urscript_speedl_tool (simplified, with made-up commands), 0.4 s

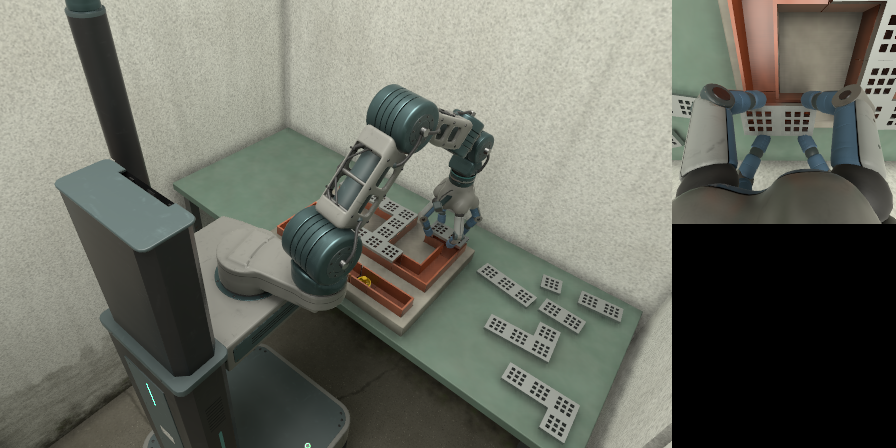R 333 771 872, 0 100 -1, -8 1 100, 68, tips 0 -44 156, 43 0 156, 0 43 156, -42 0 156. Base. Camera 857, 4 66 75, 100 -6 0

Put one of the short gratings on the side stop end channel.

speedl(in_tool([0.002, 0.001, 0.033, -0.01, 0.02, 0.00]), a=5)
rq_move(171)
set_thumb([0.000, 0.000, 0.000])
set_index([0.000, 0.000, 0.000])
set_middle([0.000, 0.000, 0.000])
set_ring([0.000, 0.000, 0.000])
set_base([0.000, 0.000, 0.000])
